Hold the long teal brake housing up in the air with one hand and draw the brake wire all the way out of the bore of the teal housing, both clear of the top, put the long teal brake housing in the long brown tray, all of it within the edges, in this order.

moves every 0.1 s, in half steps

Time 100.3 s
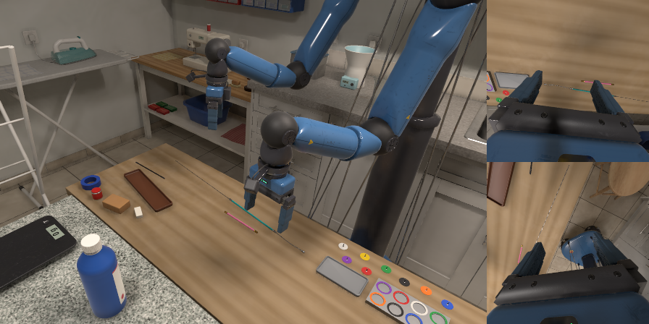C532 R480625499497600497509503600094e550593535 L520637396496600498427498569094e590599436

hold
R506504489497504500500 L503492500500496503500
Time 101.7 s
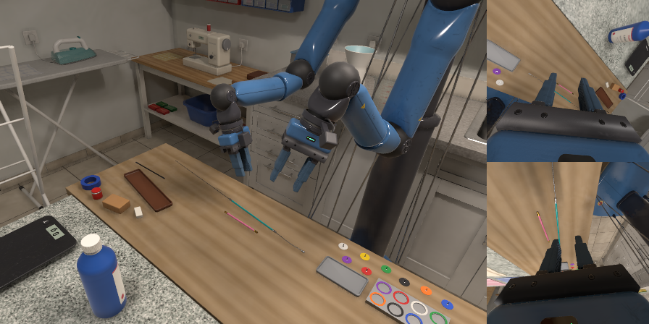C532 R508644450530592474558504581029e550587520 L527606391462591483408465515043e600602438

R550514412489524478500 L514446489498468522500
R550510419491522482500 L515450491498472519500
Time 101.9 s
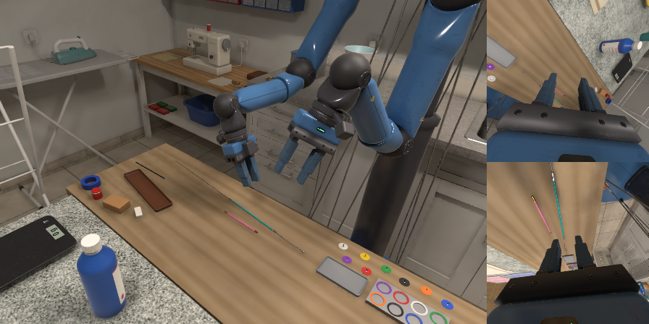C532 R514646441535588468565502576029e549586516 L529600390458588477410457504043e601602439

R545506428493520487500 L512454492499476517500
R536514446495512491500 L511462493499480514500
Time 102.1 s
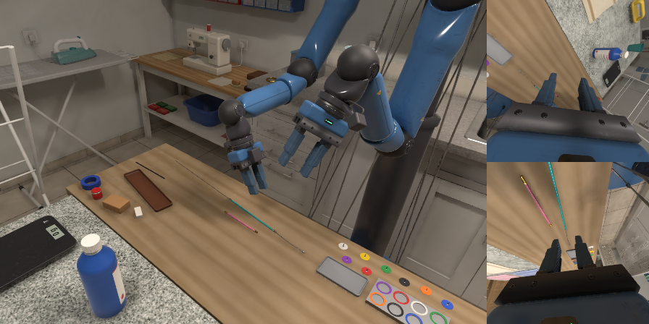C532 R518647434537586464570500571029e550584513 L530596389454585473413452496043e602603439

R520522465 L508470493498484512500
R509526482 L505478497500488510500
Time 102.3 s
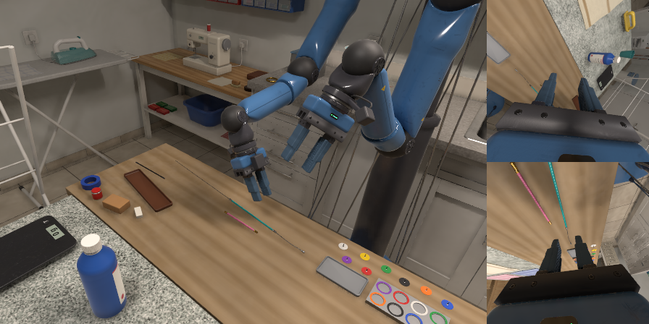C532 R520650430537585463571500571029e550583511 L531593388452583470415448492043e602603439

R503522493 L503486497499492507500
R500514497 L501492498500496503500
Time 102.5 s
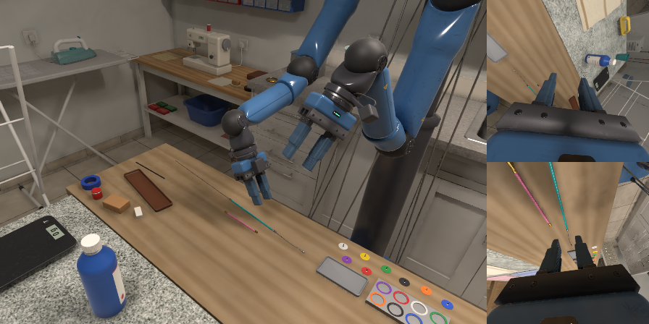C532 R520652430537585463571500571029e550582510 L531591388451582469416446489043e602603439

L503496500500498500500
hold
hold
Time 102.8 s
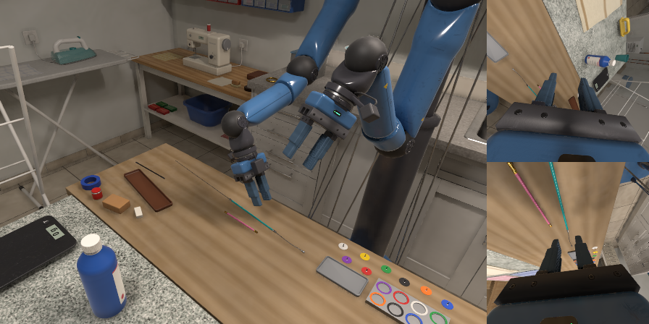C532 R520652430537585463571500571029e549581510 L532591388452582469416446489043e602603439

R502500501500502500500
R502506501 L500506500
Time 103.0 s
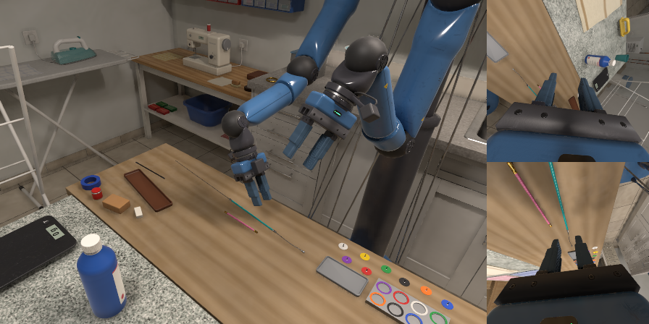C532 R520652430537585463571500570029e550582510 L532591388452582469416446489043e602603439

R500518500e500518500 L500520500e502518501
R500534500e498534499 L500534500e500536500
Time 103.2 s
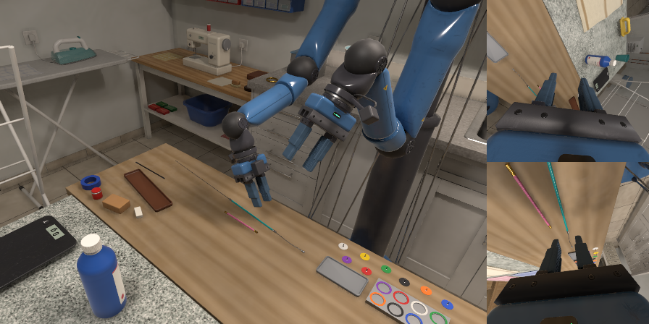C532 R520654430537585462571500570029e550583510 L532593388451582469416446489043e603604440

R500544500e498542499 L500544500e502544501
R500544500e498538499 L500544500e503542503
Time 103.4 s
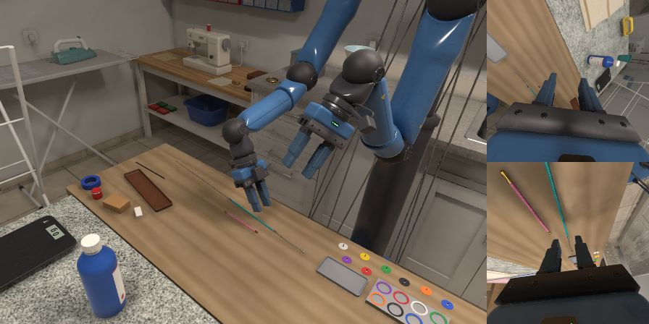C532 R520659430537585463571500570029e550588510 L532598388452582469416446489043e603609440

R500538500e500540500 L500538500e500540500
R500524500e502536501 L500522500e492532494
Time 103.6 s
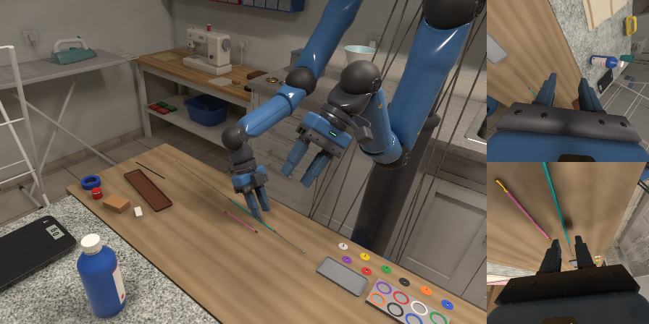C532 R520664430537585463571500570029e550592510 L532603388452582469416446489043e603613440

hold
hold
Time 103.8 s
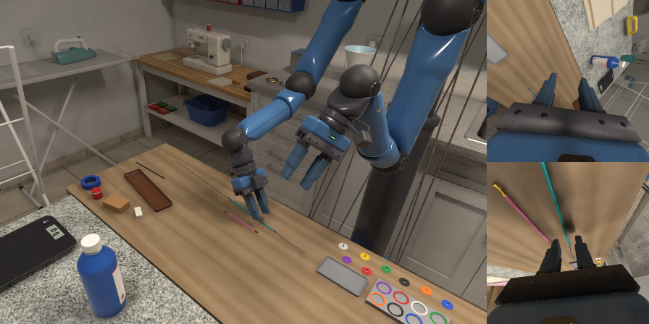C532 R520665430537585463571500570029e550595510 L532604388452582469416446489043e602615439

hold
hold
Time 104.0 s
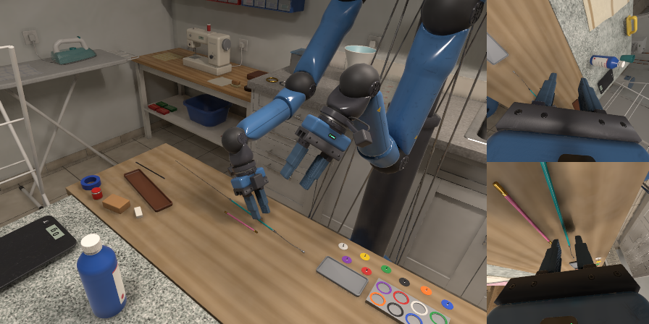C532 R520665430537585463571500570029e550594510 L532603388452582469416446489043e602615439

hold
hold
R501504498
